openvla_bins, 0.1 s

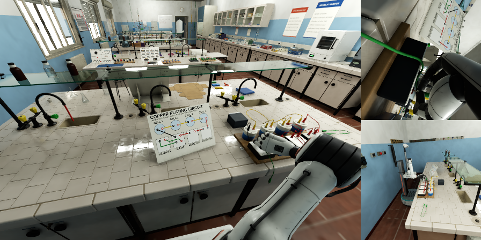R 534 123 877, 14 -27 95, -98 -14 11, 0, tips 23 53 155, 27 78 157, 9 64 89, -14 61 79, -31 59 72. Base. Camera 1599, 0 -81 -58

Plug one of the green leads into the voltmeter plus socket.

128 129 128 128 128 128 0 128 128 128 128 128 128 128 128 128 128 128 128 128 128 128 128 128 128
